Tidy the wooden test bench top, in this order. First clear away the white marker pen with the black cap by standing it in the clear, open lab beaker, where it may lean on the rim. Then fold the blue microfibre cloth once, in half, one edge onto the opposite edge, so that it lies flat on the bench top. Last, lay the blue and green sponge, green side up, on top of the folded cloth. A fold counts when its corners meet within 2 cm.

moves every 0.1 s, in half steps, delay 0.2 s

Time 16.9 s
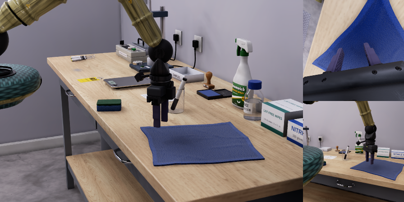C516 R506618581500600500535500594051e460497585

R492494398500464500500
R491496400500464500500
R490498402502464501500
R491502413502468501500
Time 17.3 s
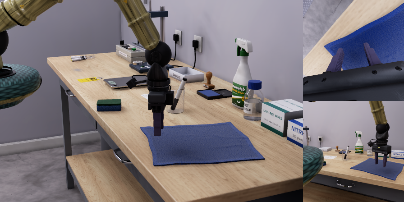C516 R504617559501600500507500600051e459496567

R493508430500472500500
R496520461500482500500
R499528486500492500500
R500522500
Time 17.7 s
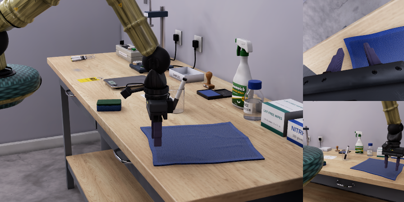C516 R502619543500600501487499599051e457498554

R500508503498498499500
hold
hold
hold
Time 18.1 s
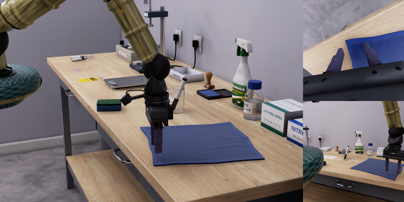C516 R503622544501600500485500599051e458500554

hold
hold
R500500503
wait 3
R500512500499502502495
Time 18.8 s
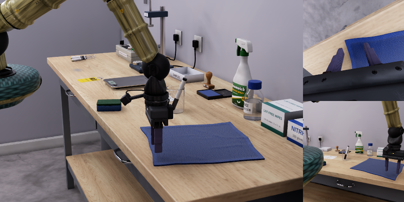C516 R503622544501600500485500599051e458500554

R501526498
R501540498500500500495
R500546497500500500500
R500538497500500500495
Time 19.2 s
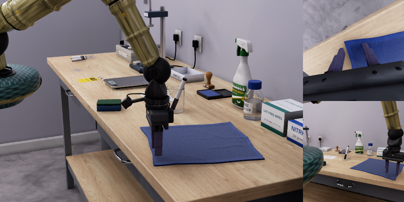C516 R503627544500600500486500599041e461504554

R500526500
R500512500500500500495
hold
R500504500500500500497
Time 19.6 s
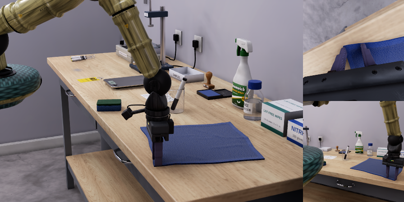C516 R503632544500600500486500599031e463509554

hold
R498504499500500500495
hold
R498504499500500500495
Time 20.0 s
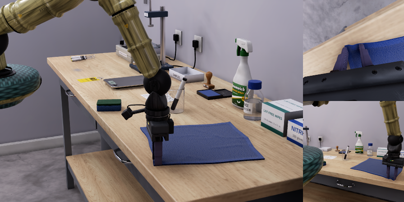C516 R503633544500600500486500599024e463509553

hold
R500504500499500502495
hold
R500504500500500500495
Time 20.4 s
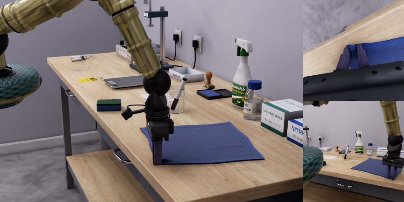C516 R503633544500600500486500599014e463509554

hold
R498504499500500500497
hold
R500500500
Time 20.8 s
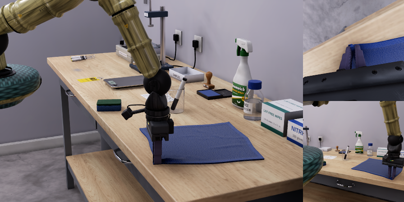C516 R503633544500600500486500599008e463509553

R499486502
R498466506500500500497
R498446519
R493436533
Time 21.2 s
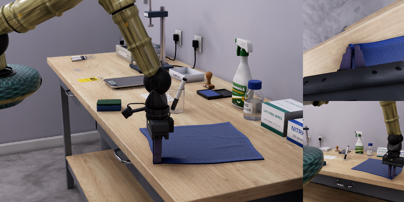C516 R503629544500600500486500599005e461506554

R491434552
R489438568
R485446578
R483458584
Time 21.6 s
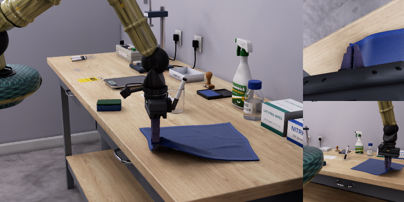C516 R501616555500600500486500599005e456494562

R484470590
R484482593
R483494594
R483504594
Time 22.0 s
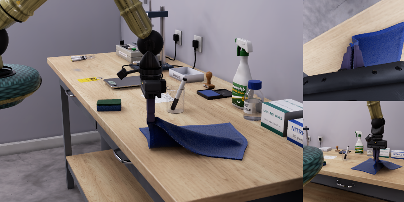C516 R498609574500600500486500599005e453487575

R483516594
R484528590
R484544583
R486556571
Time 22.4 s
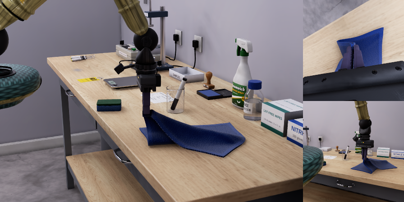C516 R494612594500600500486500599005e453488589

R488562552
R493558533500500500500
R496548517
R498532506
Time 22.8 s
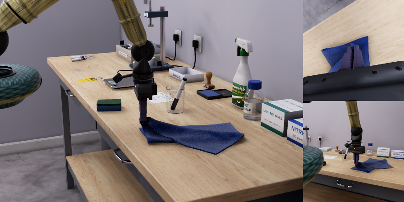C516 R492625606499600500486500599005e458497599

R499516502
hold
hold
R500478490
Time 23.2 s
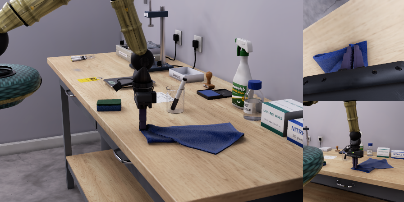C516 R492629607499600500486500599005e460500600

R502456481
R504438470
R506430458
R509432445
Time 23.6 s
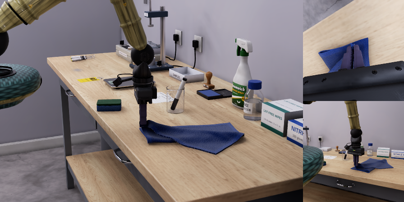C516 R492621603500600500486500599005e457494596

R509442435
R511456426
R512468419
R513480415
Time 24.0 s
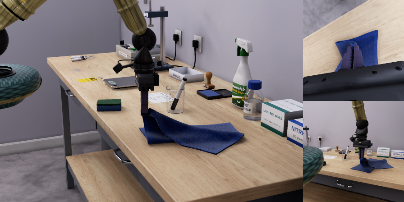C516 R494609590500600500486500599005e452486586

R511488416
R507494431
R505496453
R501498493
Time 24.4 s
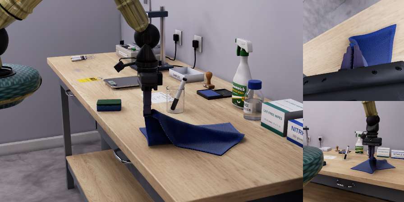C516 R496606573500600500486500599005e451485575

R494502529
R492510558
R489518571
R487528580
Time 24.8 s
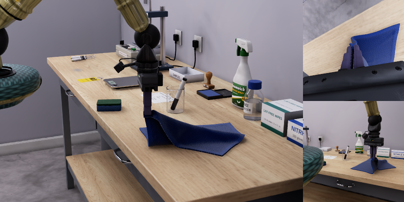C516 R495606577500600500486500599005e451485577

R486538584
R488550581
R489560571
R491564552
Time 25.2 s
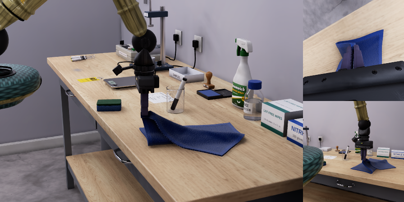C516 R493615594499600500486500599005e454489589

R493560533
R496546517
R499532507
R500516503
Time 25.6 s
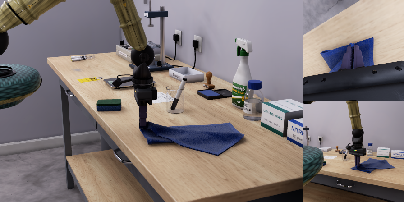C516 R492627602499600500486500599005e460498596

hold
hold
hold
R500500497500500500525
hold
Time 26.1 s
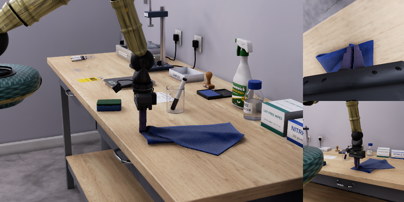C516 R492629603500600500486500599005e461500597

R500500500
hold
R500488500
R500472500
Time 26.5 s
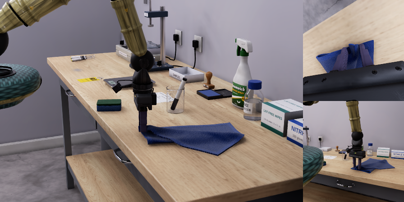C516 R492629602500600500486500599030e461500597

R500450500
R500434500
R514434489500498500500
R542450470500498497500
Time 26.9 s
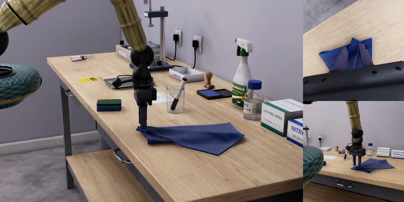C516 R492622603500600500486500599030e456493596

R568472455500498497500
R580488446
R581498445500496500500
R581504445501496498500
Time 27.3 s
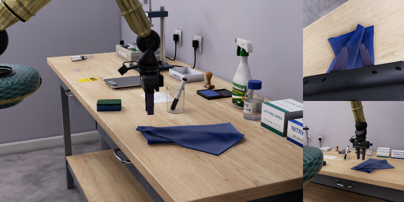C516 R502612596501600500484500599030e457492589

R581506445
R581508445500498497500
R581508445500496497500
R578508445500496497500
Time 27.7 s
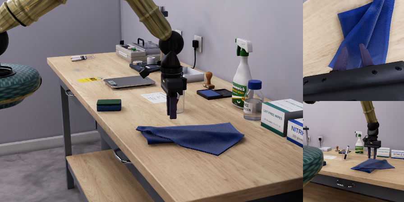C516 R520613583502600501482500598030e464502580

R579510443
R581512445501498496500
R574514450
R562518458500498497500
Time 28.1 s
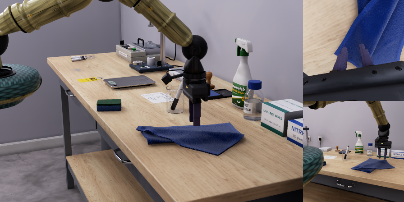C516 R537615571503600500480500598030e470518573

R543524473500498497500
R520528488
R504524498
hold
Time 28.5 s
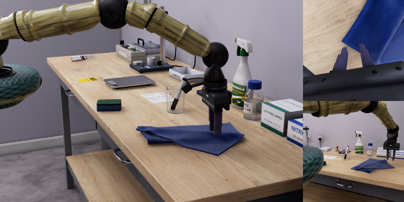C516 R548620564504600501479500598030e474533569

hold
hold
R497512497
R495526493500498503500
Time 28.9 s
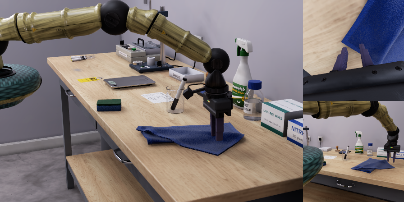C516 R548622564505600501479500598030e474534569

R494540492
R495544493500498503500
R495536496499500502500
R497524500
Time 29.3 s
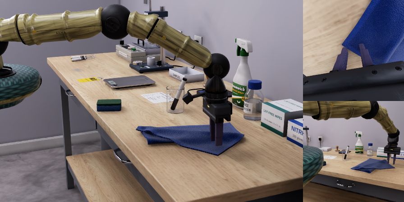C516 R548628562503600501478500598030e475540568

R500512503
hold
R500506500
hold
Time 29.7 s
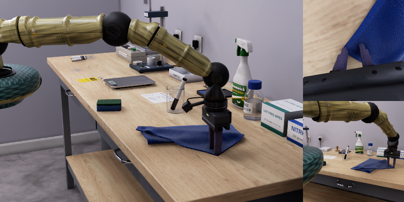C516 R547632562503600500478500598030e475542569

R499506502500500500495
hold
R500506500500500500495
hold
R500506500500500500495
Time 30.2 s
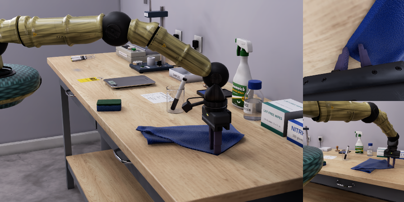C516 R547632562503600500478500598021e475542569

hold
R498506499500500500495
hold
R498506499502500501497
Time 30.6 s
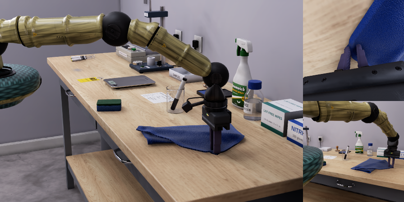C516 R547632562503600500478500598012e475542569

hold
R500506500499500502497
hold
R499502502
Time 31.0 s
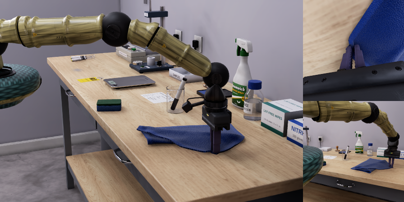C516 R547632562503600501478500598004e475542569

R500486503500502500500
R502468507501504498497
R505444519503510497500
R509430533504516495500
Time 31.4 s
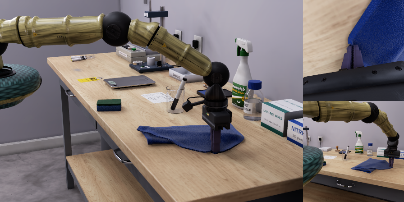C516 R548630563503600500479500598002e475539569

R515430548505526494500
R519438559506532492500
R519448565508534491505
R520462568509534492500
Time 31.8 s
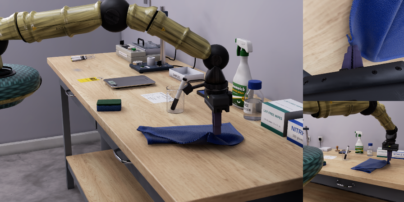C516 R550617571507600503494497600002e473528574

R521474566509536492500
R522482565508536491500
R521490566508534491500
R518498566508534491500
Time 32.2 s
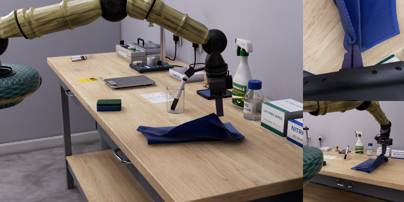C516 R554609585514599506519491598002e472525582

R519510565508536491500
R521518566508536491500
R521532566506534489500
R518546564506534489500
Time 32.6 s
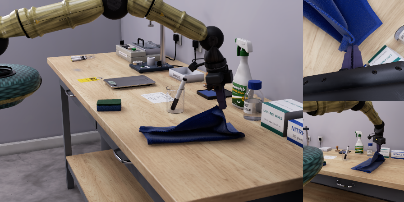C516 R559610599522597507543483589002e472527591

R514558550506526492500
R511560534504518495500
R505550517503510497500
R502534507
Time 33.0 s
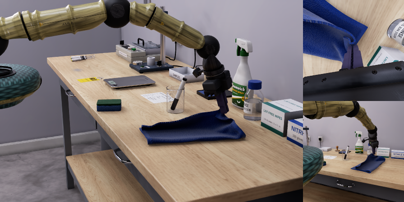C516 R562620611529595506560477576002e473537600

R500516500
hold
hold
hold
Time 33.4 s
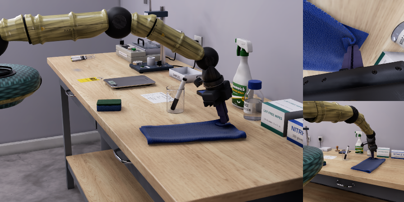C516 R563627613531595505562476574002e473541600

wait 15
R500500500500500500528
hold
hold
hold
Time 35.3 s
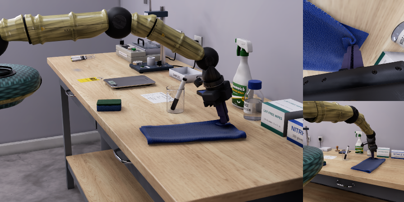C516 R563627613530595505562476574023e473541600

hold
R497498507
R495498519
R495498532
R494498539
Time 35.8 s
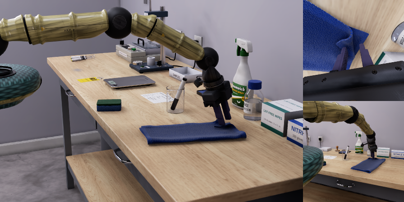C516 R563626614530595506562476574030e473541601

R493490543
R493476546
R494458536
R497442516
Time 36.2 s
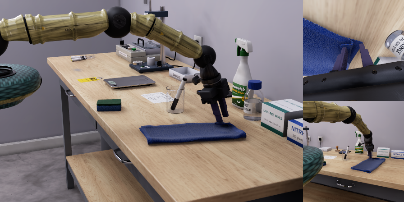C516 R561625622530595505562476574030e472540607

R500434500
R501432496
R501440496
R501450496
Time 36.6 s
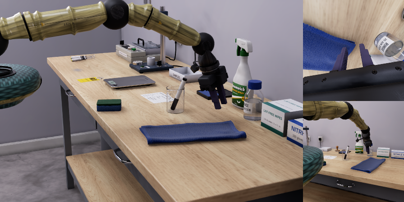C516 R561613625531595506562476574030e470531608

R499468494
R500486497
R500498500
hold
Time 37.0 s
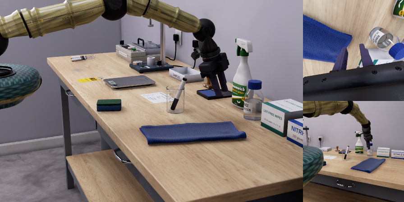C516 R561604624530595506562476574030e469527607

R500500500500502500540
R487500503500498500540
R468500508499494502540
R444500511497490503540
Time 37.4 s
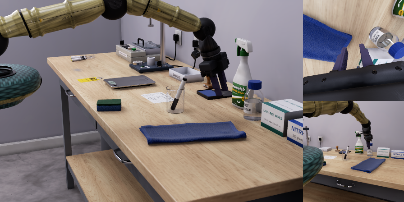C516 R561604625530595505563476574030e469526607

R423502515498486506540
R410502519497484507540
R399504523497482507500
R393504527495480506500
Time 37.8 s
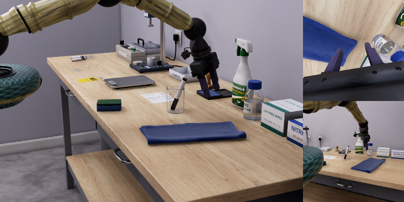C516 R548605627527596506556479580072e463511610

R391504530494480508500
R395504531495480509500
R395506534495482509500
R396506536495482509500
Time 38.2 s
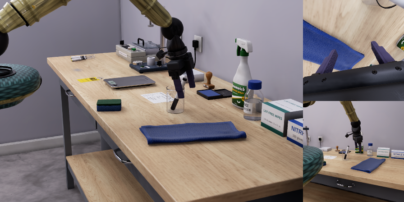C516 R525606634522597506545484588085e454498614

R398506540495480509500
R399504544495480509500e465472521
R402504547495480509500
R404506551497480507500
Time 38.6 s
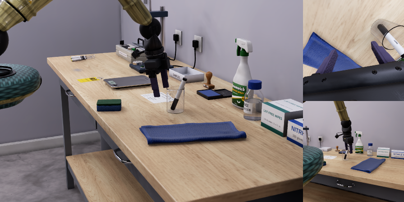C516 R503607642515599506532490594085e445491619

R406506558497480507500
R410506563495482509500
R415506567494482508500
R418506570495480506500
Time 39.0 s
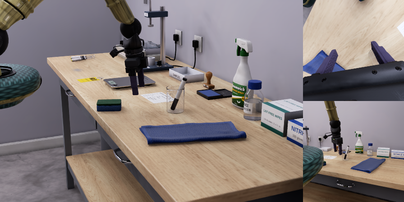C516 R482608654509599505519494598085e437488627

R416508568497480507500
R423512563497482507500
R436516554497484507500
R457524537498488506500
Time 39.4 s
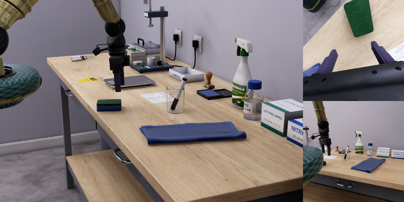C516 R464610668503600502505498600085e429489637

R482530516499494502500
R497526500
R501512498500498500500
hold
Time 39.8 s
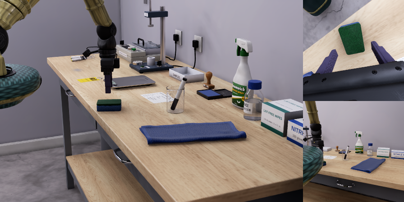C516 R457616675500600500497500600085e428493642

hold
R498516499
R496536499500502500500
R496554499
